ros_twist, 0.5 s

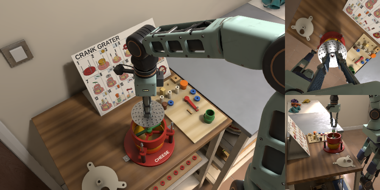R 441 -3 241, 0 0 -100, 79 -61 0, 23. Base. Camera 48 268 889, 54 -35 -77, -59 -81 -5

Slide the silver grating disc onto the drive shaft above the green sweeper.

twist: {linear: {x: 0.000, y: 0.000, z: -0.048}, angular: {x: 0.00, y: 0.00, z: 0.00}}
gripper: {position: 0.017}
cmd_vel: {linear: {x: 0.000, y: 0.000}, angular: {z: 0.000}}
